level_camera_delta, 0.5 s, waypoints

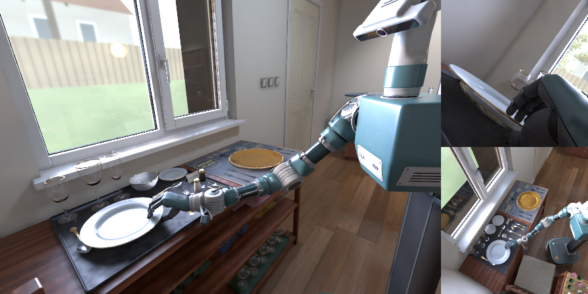R -265 448 620, -79 62 -3, -61 -79 -3, 15, tips 15 32 125, 21 63 126, 4 61 126, -12 63 121, -28 64 109. Base. Camera 1245, -2 31 95, 100 7 0

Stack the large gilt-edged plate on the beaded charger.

R504502500500500500488t500510500i500495500m500498500r500493500l500489500 B500500500
